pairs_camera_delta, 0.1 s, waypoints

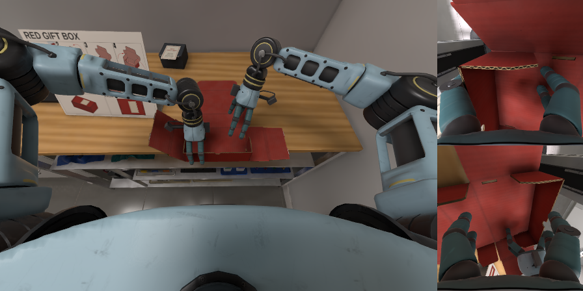R 60 -82 518, -28 70 66, -5 67 -74, 112, tips 19 -69 130, 19 69 130, -19 68 130, -19 -69 130. L -77 12 545, 0 65 76, -1 -76 65, 96, tips 19 56 131, 19 -56 131, -19 -56 131, -19 57 131. Base. Head 0 63. Camera 1358, 0 -46 -89

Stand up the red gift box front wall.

R: position x=+31 y=-53 z=-18 rotation rx=-12.2 ry=-10.9 rz=+17.7 thumb thumb_x=+0 thumb_y=+1 thumb_z=+0 index index_x=+0 index_y=+0 index_z=+0 middle middle_x=+0 middle_y=+0 middle_z=+0 ring ring_x=+0 ring_y=+0 ring_z=+0 | L: position x=-2 y=+0 z=+13 rotation rx=+1.3 ry=+0.3 rz=+0.0 grip=-14 thumb thumb_x=+0 thumb_y=+0 thumb_z=+0 index index_x=+0 index_y=+14 index_z=+3 middle middle_x=+0 middle_y=+15 middle_z=+3 ring ring_x=+0 ring_y=-1 ring_z=+0 | base forward=+0 left=+0 turn_left=+0.0 | head pan=+0.1 tilt=-0.1
